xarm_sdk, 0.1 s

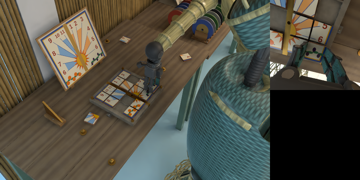R 516 -77 58, 0 0 -100, 18 -98 0, 56. Base. Camera -109 682 1095, 47 -48 -74, -71 -71 0
arm.set_servo_cartesian([516.4, -77.4, 57.7, 179.9, 0.0, 10.5])
arm.set_gripper_position(423)
base.move(0.0, 0.0, 0.0)

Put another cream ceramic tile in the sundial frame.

arm.set_servo_cartesian([515.5, -77.4, 53.0, 179.9, 0.0, 10.5])
arm.set_gripper_position(402)
